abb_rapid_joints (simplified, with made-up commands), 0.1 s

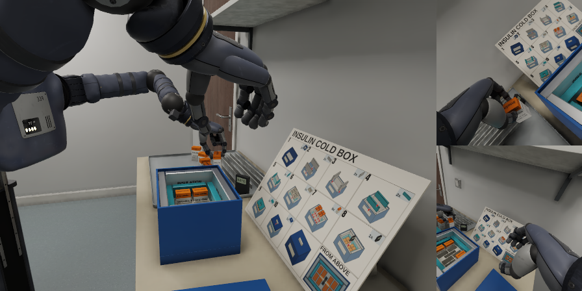R joints 93 35 -44 34 100 -89 -29, 685 -309 370, -5 47 -88, 78 57 26, 44, tips 15 17 124, 21 76 125, 4 76 125, -13 76 121, -27 79 109. L joints 99 47 -106 112 39 -67 86, 610 183 160, 25 2 -97, -97 -8 -25, 11, tips 15 -28 124, 15 -64 125, 6 -43 67, -10 -41 59, -21 -40 54. Torso joints 712. Base. Camera 723 -670 435, -12 95 -27, 99 13 2
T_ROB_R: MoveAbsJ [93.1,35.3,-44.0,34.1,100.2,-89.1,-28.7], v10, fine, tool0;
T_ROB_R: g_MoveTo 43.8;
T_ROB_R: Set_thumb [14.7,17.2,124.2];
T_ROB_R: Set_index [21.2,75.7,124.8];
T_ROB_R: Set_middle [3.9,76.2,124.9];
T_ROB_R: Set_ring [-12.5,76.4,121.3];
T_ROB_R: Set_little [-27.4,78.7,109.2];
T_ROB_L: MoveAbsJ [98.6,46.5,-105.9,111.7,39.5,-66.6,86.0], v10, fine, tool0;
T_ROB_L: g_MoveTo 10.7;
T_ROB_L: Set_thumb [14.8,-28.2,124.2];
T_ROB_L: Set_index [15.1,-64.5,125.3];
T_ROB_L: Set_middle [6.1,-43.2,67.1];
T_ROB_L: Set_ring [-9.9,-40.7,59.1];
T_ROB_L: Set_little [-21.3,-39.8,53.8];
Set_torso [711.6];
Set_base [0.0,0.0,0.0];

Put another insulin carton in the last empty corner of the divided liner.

T_ROB_R: MoveAbsJ [93.4,35.1,-44.1,33.6,100.1,-89.2,-28.8], v20, fine, tool0;
T_ROB_R: g_MoveTo 43.3;
T_ROB_R: Set_thumb [14.7,17.6,123.6];
T_ROB_R: Set_middle [4.0,75.6,124.9];
T_ROB_R: Set_ring [-12.5,76.7,121.2];
T_ROB_R: Set_little [-27.3,79.0,109.2];
T_ROB_L: MoveAbsJ [104.1,46.8,-104.2,112.6,46.2,-63.8,79.5], v300, fine, tool0;
T_ROB_L: g_MoveTo 0.0;
T_ROB_L: Set_thumb [15.2,-37.6,122.0];
T_ROB_L: Set_index [16.2,-55.9,123.2];
T_ROB_L: Set_middle [6.1,-43.2,64.9];
T_ROB_L: Set_ring [-10.0,-41.1,57.1];
T_ROB_L: Set_little [-21.2,-40.6,52.5];
Set_torso [709.8];
Set_base [-0.1,0.0,0.0];
